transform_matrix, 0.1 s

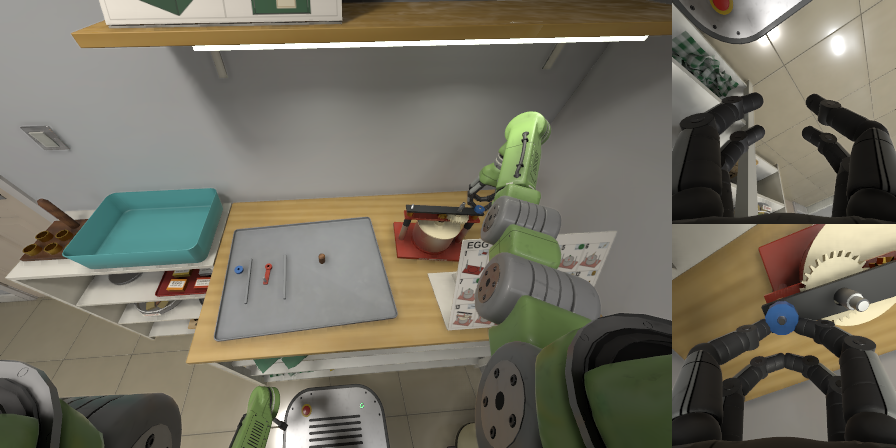R 627 -522 1063, 0 0 -100, 42 91 0, 18, tips 18 -18 145, 18 16 145, -18 5 139, -18 -4 139. L 130 254 546, -10 24 -97, -83 51 21, 40, tips 18 28 147, 18 -28 147, -18 -28 147, -18 28 147. Base. Camera 111 -9 1619, 64 -4 -77, -7 -100 0
right matrix: -0.909 0.417 0.000 0.627 0.417 0.909 0.003 -0.522 0.001 0.003 -1.000 1.063; gripper: 0.018; thumb: 0.018 -0.018 0.145; index: 0.018 0.016 0.145; middle: -0.018 0.005 0.139; ring: -0.018 -0.004 0.139
left matrix: -0.543 -0.834 -0.095 0.130 -0.826 0.510 0.241 0.254 -0.152 0.209 -0.966 0.546; gripper: 0.040; thumb: 0.018 0.028 0.147; index: 0.018 -0.028 0.147; middle: -0.018 -0.028 0.147; ring: -0.018 0.028 0.147
base: 0.000 0.000 0.000

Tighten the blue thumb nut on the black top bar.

right matrix: -0.910 0.414 -0.002 0.626 0.414 0.910 0.004 -0.521 0.003 0.003 -1.000 1.065; gripper: 0.004; thumb: 0.018 0.003 0.134; index: 0.018 -0.012 0.129; middle: -0.018 -0.015 0.127; ring: -0.018 0.015 0.127
left matrix: -0.543 -0.834 -0.095 0.130 -0.826 0.510 0.239 0.255 -0.151 0.208 -0.966 0.546
